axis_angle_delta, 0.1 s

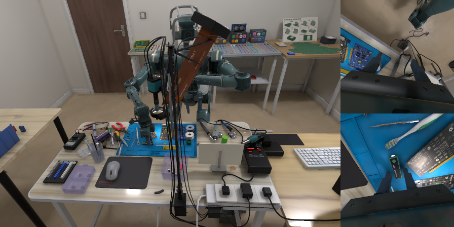R 596 -117 25, -1 7 -100, -99 -17 0, 33. L 298 99 74, 18 11 -98, -55 83 0, 77. Base. Camera 1395 255 771, -81 -24 -54, -25 97 -6

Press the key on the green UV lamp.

right position: 0.1 -1.0 1.7; rotation: -0.84 -0.54 0.00 1.0
left position: 0.0 0.0 0.0
base: 0.0 0.0 0.0
